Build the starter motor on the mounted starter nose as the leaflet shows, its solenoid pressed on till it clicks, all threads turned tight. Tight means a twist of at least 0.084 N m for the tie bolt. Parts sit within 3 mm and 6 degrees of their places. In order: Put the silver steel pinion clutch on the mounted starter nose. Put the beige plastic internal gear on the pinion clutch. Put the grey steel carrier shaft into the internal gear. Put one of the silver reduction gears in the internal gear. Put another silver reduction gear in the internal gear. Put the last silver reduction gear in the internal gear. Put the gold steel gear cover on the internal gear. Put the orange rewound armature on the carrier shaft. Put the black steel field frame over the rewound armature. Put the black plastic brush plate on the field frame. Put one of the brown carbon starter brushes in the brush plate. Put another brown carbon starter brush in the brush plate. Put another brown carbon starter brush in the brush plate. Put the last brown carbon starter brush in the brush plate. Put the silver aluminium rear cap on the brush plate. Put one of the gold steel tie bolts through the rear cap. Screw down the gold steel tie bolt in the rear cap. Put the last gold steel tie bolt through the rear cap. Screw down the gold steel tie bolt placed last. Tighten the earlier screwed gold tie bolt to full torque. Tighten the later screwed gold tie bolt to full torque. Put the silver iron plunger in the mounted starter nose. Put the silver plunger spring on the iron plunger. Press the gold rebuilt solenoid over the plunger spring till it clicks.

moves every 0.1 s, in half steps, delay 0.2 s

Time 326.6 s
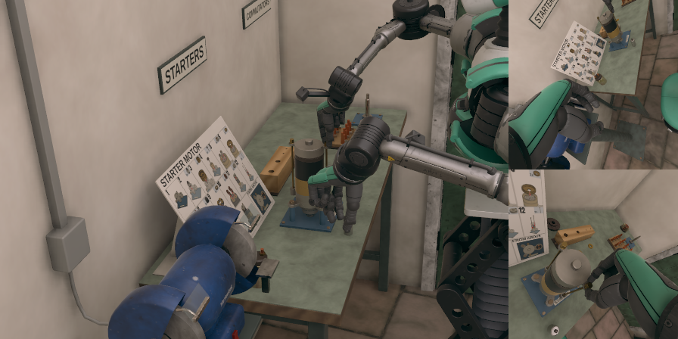C526 R537679660500600501471499596004t513533625i517559625m507545563r490543556l478542551e599609698 L531654513501600500538500408024t515473624i523433625m506434625r490459566l479461560e612620456

R498502500500402500500i498505500m500500504r500500504l500499504
R500500498500406500500r500501503
R502500498498414500500m499500502r500500502l500500502
R500500500498428502500i499501501m499500502
R500500500498444502500i499500501e545504505
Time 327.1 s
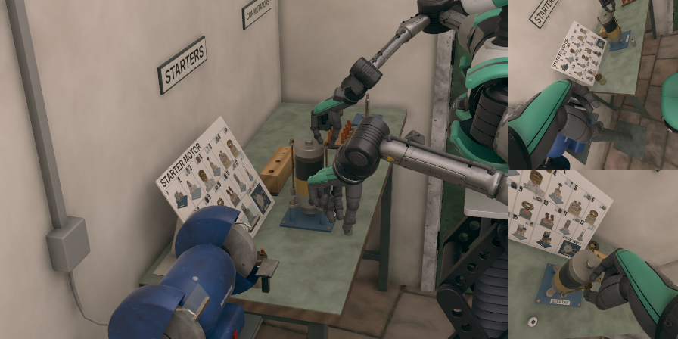C526 R536679659501600501411500545008t515531624i515565625m507544569r490542563l478540557e620610706 L531654513501600500538500408024t515473624i523433625m506434625r490459566l479461560e612620456

R498502500500464500500i499499501m500500502r500499501l500500501
R498502500500480500500i500498500m500500502
R500502500498490500500i500498500m500500502r500499501
Ri500498499m500500502r500500501l501500501
Ri500498499m500500502r500500501
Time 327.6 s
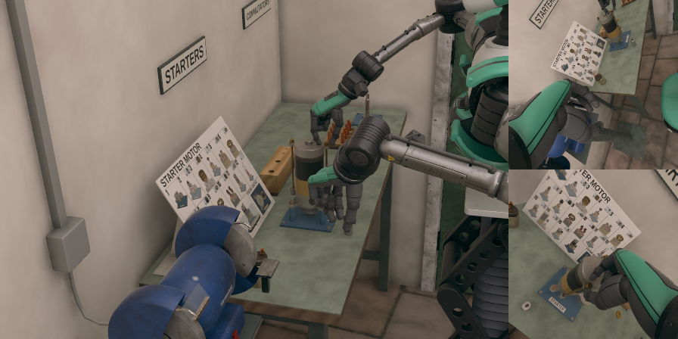C526 R536679659500600501400500508008t515531624i515565626m506543572r490541565l478540559e627610707 L531654513501600500538500408024t515473624i523433625m506434625r490459566l479461560e612620456

Ri500498499
Ri500498500
hold
R500500500500504500500t500505500i500495500
R500502500500508500500i501495500
R500502500502508498500t501505500i501494500
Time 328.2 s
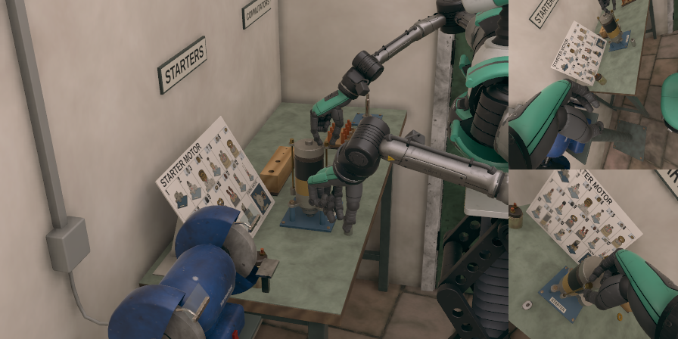C526 R536679659500600500400500508007t515531624i515562626m506543574r490540566l479540560e627611707 L531654513501600500538500408024t515473624i523433625m506434625r490459566l479461560e612620456

Rt501500500i501494500
R500502502500502500500i500494500
Rt501507498i501494498
R502502502500504500500t502519494i503485494m500500498r500500498l500500498
R502502502500508498500t503528489i505476488m500500497r500500497
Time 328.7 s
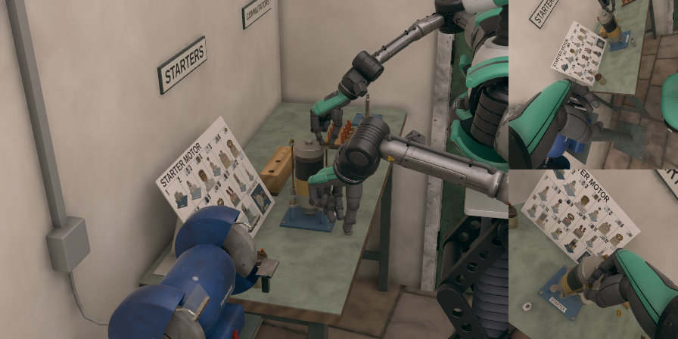C526 R536679659500600500401500512002t515533625i516556627m506543574r490540566l479540560e627610707 L530654513501600500538500408024t515473624i523433625m506434625r490459566l479461560e612620456

R500502500500516498500t503530487i505473486m500500497l501500497
R500502500500526500500i505472486m500500497r500500497
R500502500500534500500m500500497r500500497l501501498
R500502502500536500500t505529487m500500497l500500498
R502502502500536500500m500500497r500500497l500500498e465490490
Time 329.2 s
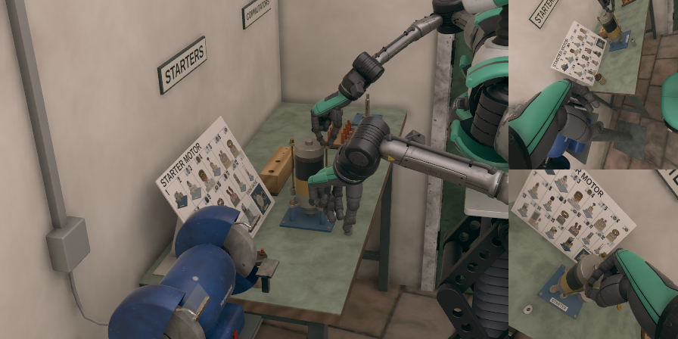C526 R536679659500600500404500527000t513536624i516555625m506543570r490540562l479540556e623610707 L531654512501600500538500408024t515473624i523433625m506434625r490459566l479461560e612620456

R502502502500536498500
R500502502502536498500t508529487m500500497r500501497l500501498
R502502502502536500500
R502500504500536500500t510529488i505474487m500500497r500501498l500501498
R502500504500536498500
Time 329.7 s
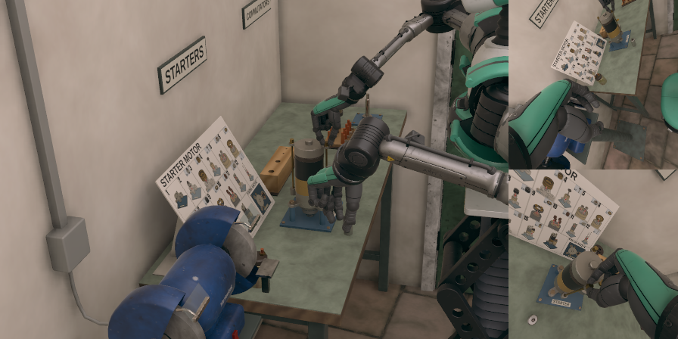C526 R536679659500600501417500556000t510536624i516555625m506544566r490541559l479540553e614609704 L530654512501600500538500408024t515473624i523433625m506434625r490459566l479461560e612620456

R502500504500532498500t512529488m500501498r500501498l500501498
R502500504500524500500
R504500504500514500500
Rt514529487m500501499r499501499
hold
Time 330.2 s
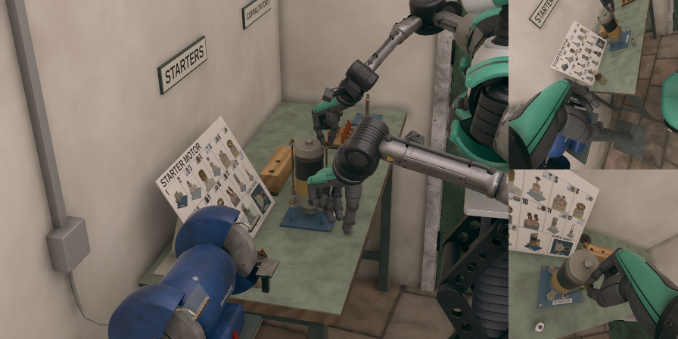C526 R536679659499600500435499576000t509536624i517554625m506545563r490542556l478542551e608609702 L530654512501600500538500408024t515473624i523433625m506434625r490459566l479461560e612620456

hold
Rt507516495i502487495
Rt499500500i500499500m500499500r501500500
Rt499499500i500501500
R502502502t499498500i499501500
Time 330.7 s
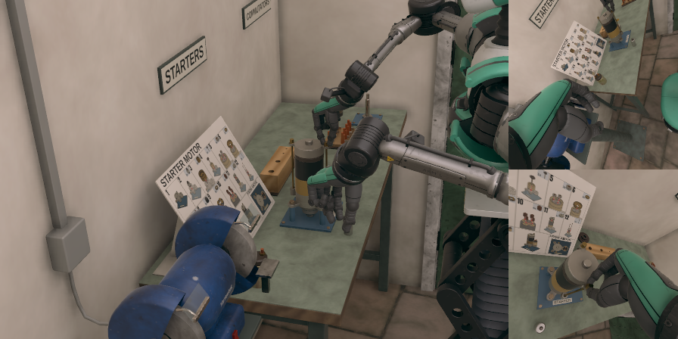C526 R536679659500600500435499576000t510536624i517555626m506545563r490543556l478542551e608609702 L530654512501600500538500408024t515473624i523433625m506434625r490459566l479461560e612620456

Rt500498499i499501499
Rt500498500i499502500
Rt503494500i499509499m500500502r500499504l500499503
Rt504495500i498510499m500499507
Rt504497500i498510499m500499505r499498507l501498506
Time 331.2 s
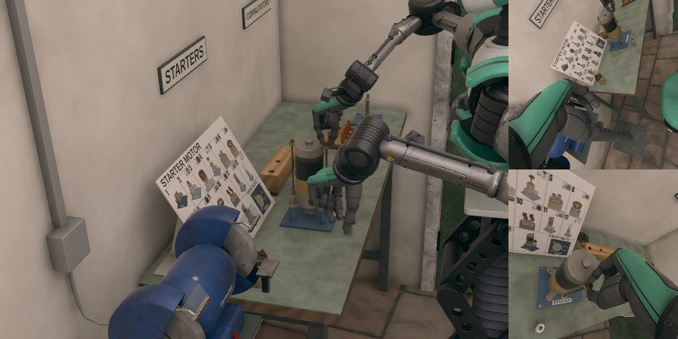C526 R536679660500600500436499576004t509533624i517557625m506545563r491542556l478542551e608609702 L530654513501600500538500408024t515473624i523433625m506434625r490459566l479461560e612620456

Rt503499500i498507500m500498505l500499503
Rm500499504r499500504l500500503
Ri499502501m500499504r500500502l500500502
Rr500500502
Ri500500501m500501502r500500502
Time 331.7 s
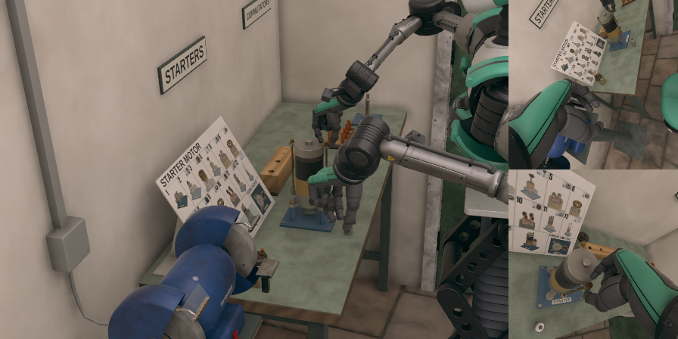C526 R536679660500600500436500576012t514528624i515568624m507542571r490541563l478540557e608609702 L531654513501600500538500408024t515473624i523433625m506434625r490459566l479461560e612620456

Ri500499501r500500502l500500501
Ri500498501
R500498500m500501501
R500484500i500498500
R500466500i500497499l501499501
R496466500500492500500e510480501
R492478503500482500500e514486502
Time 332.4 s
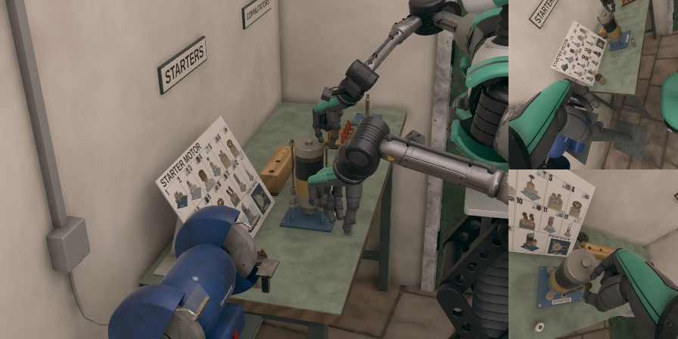C526 R536677659500600500435500576012t514528624i515566626m507543574r490540566l478540559e608608702 L530654513501600500538500408024t515473624i523433625m506434625r490459566l479461560e612620456

R490490505500474498500
R487490505500466500500
R487496505500462500500
R485496506500462500500
R485496506500464502500
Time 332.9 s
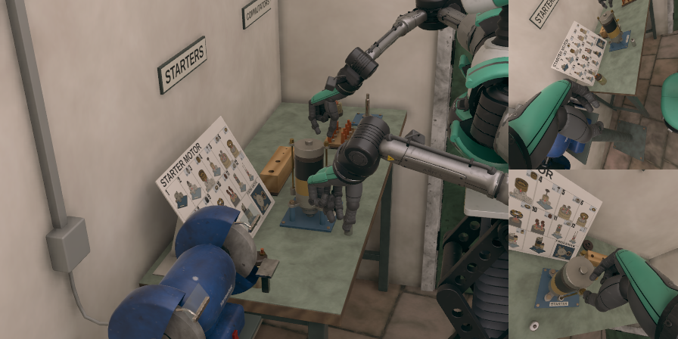C526 R534672660501600500420500561011t514528624i515565625m507544574r490540566l479539560e614607704 L530654513501600500538500408024t515473624i523433625m506434625r490459566l479461560e612620456

R484498504500464502500
R486498503500462500500
R487498505500462500500
R485498506498462500500
R485498506498462500500e514496502
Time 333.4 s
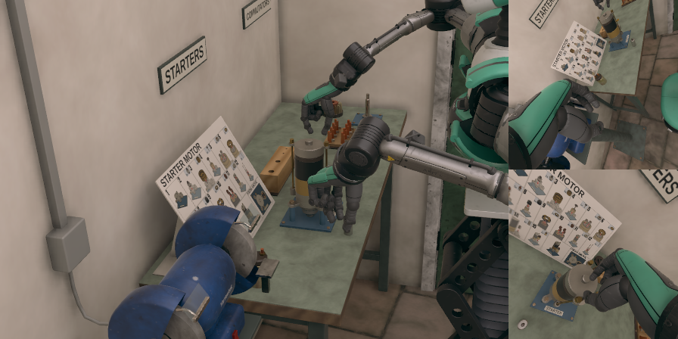C526 R530672661501600501405500530011t514528624i515565625m507544574r490540566l479539560e620608706 L530654513501600500538500408024t515473624i523433625m506434625r490459566l479461560e612620456

R485498506500462500500
R484498504500462500500
R486500503500462500500
R487500505500462502500
R485500506500462502500
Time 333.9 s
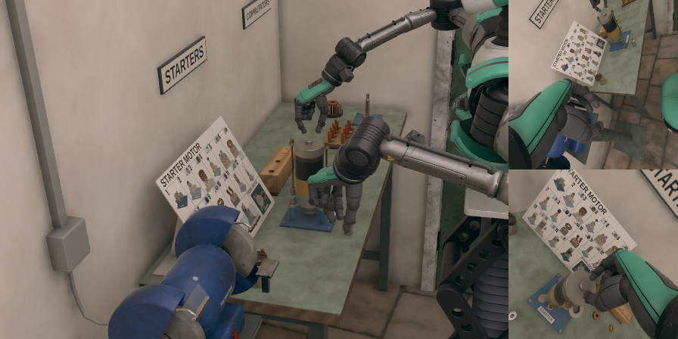C526 R526672663501600500400501495011t514528624i515565625m507544574r490540566l479539560e622608706 L531654513501600500538500408024t515473624i523433625m506434625r490459566l479461560e612620456

R485500506500462500500
R484500504500462500500
R486500503500462500500
R487500505500462500500
R485502506500462500500
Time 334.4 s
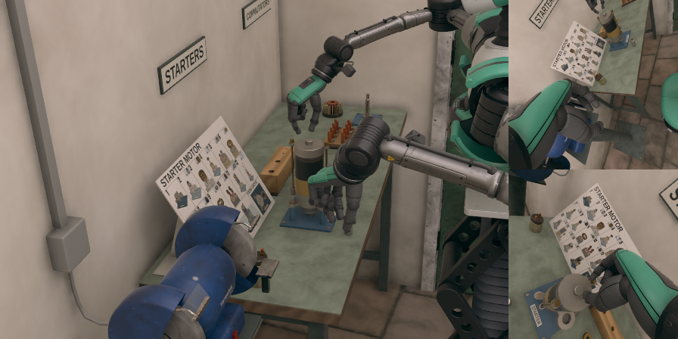C526 R522672664501600501408501461011t514528624i515565625m507544574r490540566l479539560e619609706 L531654513501600500538500408024t515473624i523433625m506434625r490459566l479461560e612620456

R485502506500462500500e471502491
R487502505500462500500
R486502503500462500500
R486504503500462500500
R485504506500462500500
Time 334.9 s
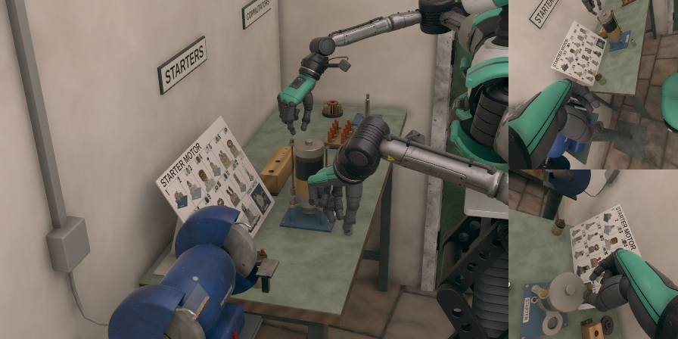C526 R518672665501600500427501432011t514528624i515565625m507544574r490540566l479539560e612611704 L530654513501600500538500408024t515473624i523433625m506434625r490459566l479461560e612620456

R485506506500464500500
R488510503500470500500
R492514503500478500500
R496524502500488500500
R498532500
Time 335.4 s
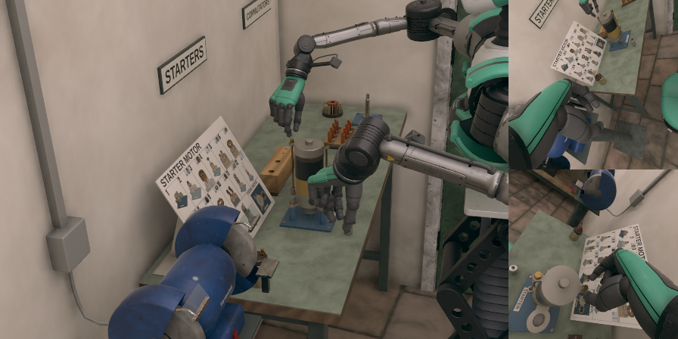C526 R514674666501600500451501413011t514528624i515565625m507544574r490540566l479539560e603614700 L530654513501600500538500408024t515473624i523433625m506434625r490459566l479461560e612620456

R500526500
hold
hold
hold
R502498500500508502500t501504500i501496500e504488504
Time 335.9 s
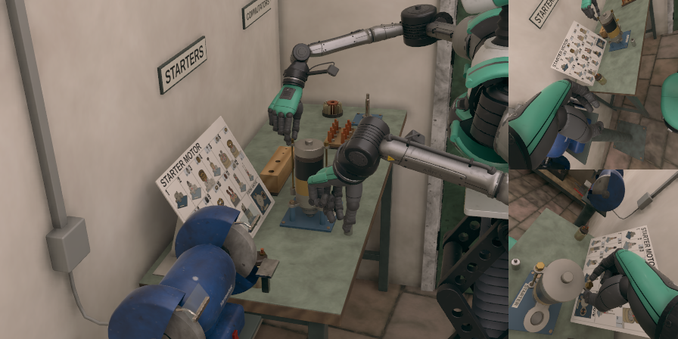C526 R514679666501600500454501411011t514528624i515565625m507544574r490540566l479539560e602616700 L530654513501600500538500408024t515473624i523433625m506434625r490459566l479461560e612620456

R502498498500514502500e513488507
R500498498500510500500t500504500i500496500
Rt500504500i500496500
Rt500504500i500496500
Rt500504500i500495500
